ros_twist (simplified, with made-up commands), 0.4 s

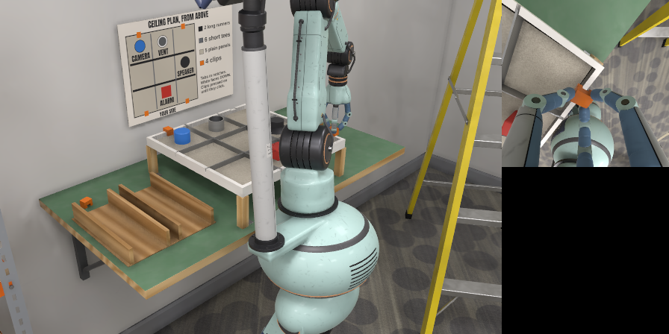R 157 -350 196, -2 -1 -100, -100 -10 2, 27, tips 0 -26 147, 16 8 148, -18 9 148. Base. Camera -815 957 891, 64 -61 -47, -69 -73 0

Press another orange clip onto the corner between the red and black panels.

twist: {linear: {x: -0.015, y: 0.068, z: -0.063}, angular: {x: 0.01, y: 0.01, z: -0.20}}
gripper: {position: 0.013}
thumb: {thumb_x: 0.000, thumb_y: 0.000, thumb_z: 0.000}
index: {index_x: 0.000, index_y: 0.000, index_z: 0.000}
middle: {middle_x: 0.000, middle_y: 0.000, middle_z: 0.000}
cmd_vel: {linear: {x: 0.000, y: 0.000}, angular: {z: 0.000}}
